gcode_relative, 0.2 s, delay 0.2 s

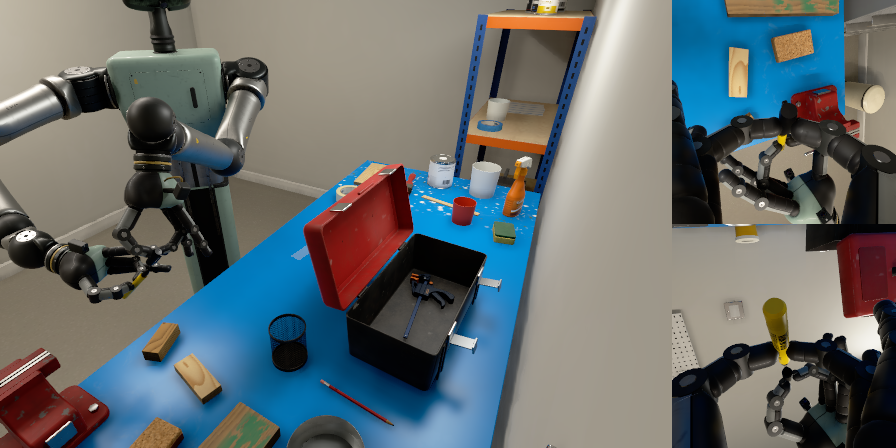R 729 -68 247, 52 84 -16, -85 52 1, 5, tips 0 -14 129, 23 78 145, 0 9 132, -23 78 145. L 760 -16 322, 41 -15 -90, 49 -80 35, 6, tips 0 15 129, 23 -89 140, 0 -9 131, -23 -77 145. Camera 1376 138 714, -82 24 -51, 28 96 0

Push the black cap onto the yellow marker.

T1 G91 G1 X3.9 Y7.5 Z7.4 A0.0 B0.0 C0.0 S0.0
T2 G91 G1 X0.0 Y0.0 Z0.0 A0.0 B0.0 C0.0 S0.0
